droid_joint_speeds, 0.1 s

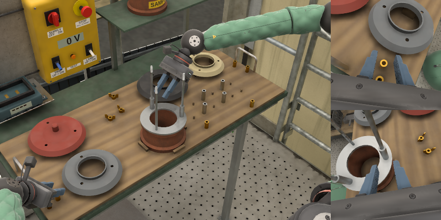R joints 96 35 -102 95 -48 45 -54, 808 46 146, -8 74 -67, 99 10 0, 31. L joints 106 80 -120 99 136 -51 106, 726 516 64, 26 -68 -68, -93 -36 0, 34. Torso joints 519. Base. Camera -58 746 1043, 58 -48 -66, -63 -78 1

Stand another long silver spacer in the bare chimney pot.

[0.24, 0.39, -0.35, 0.38, -0.18, -0.46, 0.45, 0.70, 0.01, 0.00, 0.01, -0.01, 0.00, -0.02, 0.01, 0.69, -0.012, 0.000, 0.000, 0.00]
